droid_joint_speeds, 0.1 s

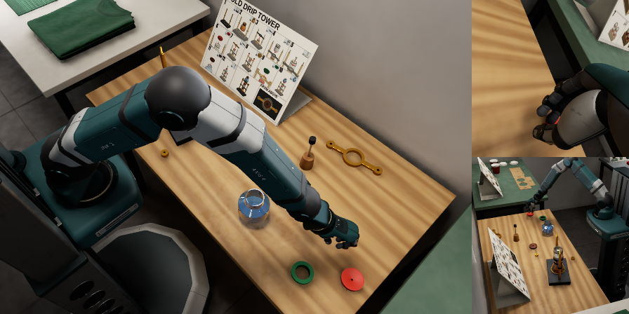R joints 54 44 101 -2 0, 433 -479 89, 0 1 -100, 59 -81 -1, 10, tips 15 34 125, 24 59 125, 6 59 125. Torso joints 588. Base. Camera 15 -549 966, 39 41 -82, 72 -69 0

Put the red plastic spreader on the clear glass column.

[0.21, 0.44, -0.72, 0.30, -0.04, 0.90, 0.000, 0.000, 0.000, 0.000, 0.000, 0.000, 0.000, 0.000, 0.000, 0.000, 0.000, 0.000, 0.00]
